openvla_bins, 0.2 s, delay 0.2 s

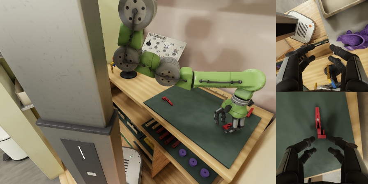R 420 160 650, -1 80 60, 29 57 -77, 34, tips 18 -25 147, 18 25 147, -18 25 146, -18 -25 147. L -321 -173 905, 5 79 61, -26 -58 77, 39, tips 18 27 147, 18 -27 146, -18 -27 147, -18 27 146. Base. Camera 558, 0 -80 -60

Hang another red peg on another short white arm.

128 131 130 127 128 128 71 128 128 128 128 128 128 128 128 128 128 128 128 128 128 128 128 128 128 79 128 128 128 128 128 128 128 128 128 128 128 128 128 128 128
